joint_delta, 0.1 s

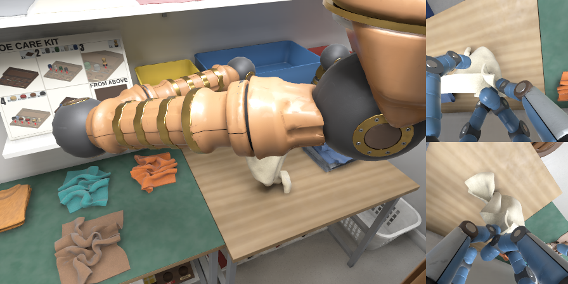R joints 47 50 -89 126 55 -100 -19, 530 -46 324, 9 20 -98, -1 98 20, 1, tips 0 -5 175, -21 0 142, 0 15 178, -72 0 179. L joints 58 75 -104 128 68 -76 12, 533 145 324, 8 -21 -98, -49 84 -22, 1, tips 0 12 182, 72 0 179, 2 -9 176, 21 0 143. Torso joints 575. Base. Camera -108 506 920, 73 -27 -64, -34 -94 1

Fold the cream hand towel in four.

R492511518500520495505499t500510494i500500501m500487493r500500500 L501496521504508481578499t500486492i500500500m498512493r500500500 B500500500
